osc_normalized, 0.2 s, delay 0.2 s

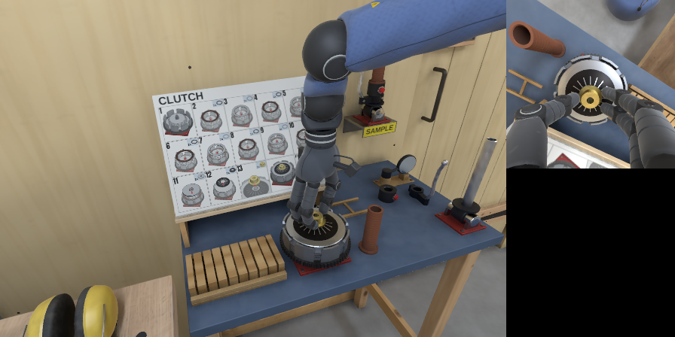R 854 -86 118, 0 -1 -100, -32 95 -1, 37, tips 0 -30 177, 15 28 178, -15 29 178. Base. Camera 438 233 535, 80 -33 -50, -41 -91 -6

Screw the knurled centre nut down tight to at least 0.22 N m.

[0.001, 0.002, 0.002, -0.001, 0.003, 0.620, 0.52, 0.000, 0.000, 0.000, 0.000, 0.000, 0.000, 0.000, 0.000, 0.000, 0.000, 0.000, 0.000]
